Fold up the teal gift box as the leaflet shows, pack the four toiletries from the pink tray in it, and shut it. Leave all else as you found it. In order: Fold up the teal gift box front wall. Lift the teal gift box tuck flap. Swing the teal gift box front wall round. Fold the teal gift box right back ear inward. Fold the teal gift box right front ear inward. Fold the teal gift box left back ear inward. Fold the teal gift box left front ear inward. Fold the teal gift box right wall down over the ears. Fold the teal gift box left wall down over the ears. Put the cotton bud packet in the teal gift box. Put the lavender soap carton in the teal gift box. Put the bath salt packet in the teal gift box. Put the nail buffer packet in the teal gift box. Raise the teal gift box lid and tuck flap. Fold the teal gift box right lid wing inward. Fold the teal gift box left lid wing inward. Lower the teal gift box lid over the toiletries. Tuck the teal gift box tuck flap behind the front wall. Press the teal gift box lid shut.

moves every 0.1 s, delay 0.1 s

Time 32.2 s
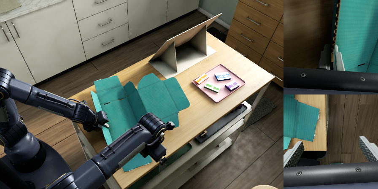C550 R507727359500600500568500426110e451664304 L455763415535589529583456534002e375659391

L498500495501482501500
L498500496501481501500
L499500495501483501500
L498500497501490501500
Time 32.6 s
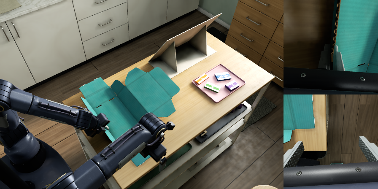C550 R507727359500600500568500426110e451664304 L454763413526589537572456555002e379662382

hold
hold
hold
B499497501
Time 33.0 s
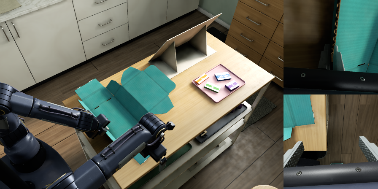C550 R507727359500600500568500426110e451664304 L454763413525589538570456557002e379662381

B496490506
B492479512
B488468517
B485459522
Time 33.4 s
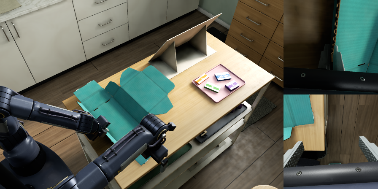C550 R509727356501600500570500429110e455664299 L455763408523589539568456559002e381662373

L500500499501500501500 B483451527
B481445531
B479440533
B478438534
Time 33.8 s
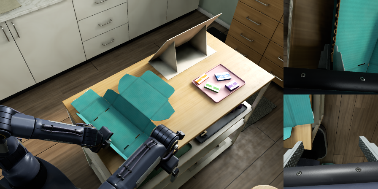C550 R519727345500600500576500435110e469664284 L460763393520589541562456565002e389662351

B478437534
B479439534
B481444531
B482449528
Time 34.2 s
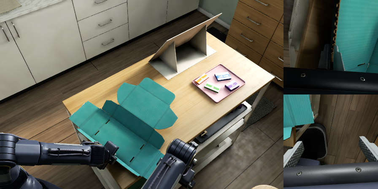C550 R530727335500600500582500443110e487664269 L467763376516589543555456571002e401662328

B485458523
B487466519
L499499500 B491477513
B496488507
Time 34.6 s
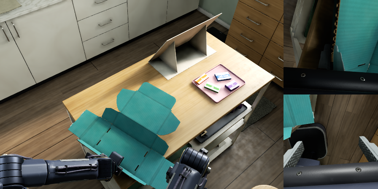C550 R537727329500600500585500448110e498664261 L472763366512589544552456574002e408662315

B499493506
B502488512
B503476524
B505464536
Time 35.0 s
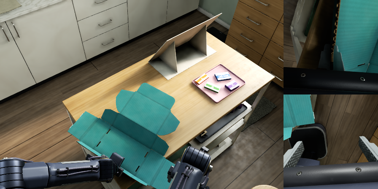C550 R539727332501600500587499451110e504664262 L473763366511589544549457576002e412662312

B507454546
B509446555
B510439562
B511437565
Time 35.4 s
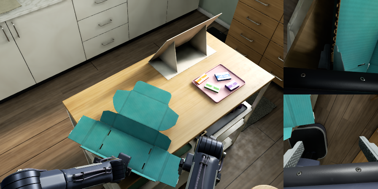C550 R552727343500600500594500465110e527664268 L481763367504589545536456582002e429662304

B512435567
B511437564
B510439562
B509447554
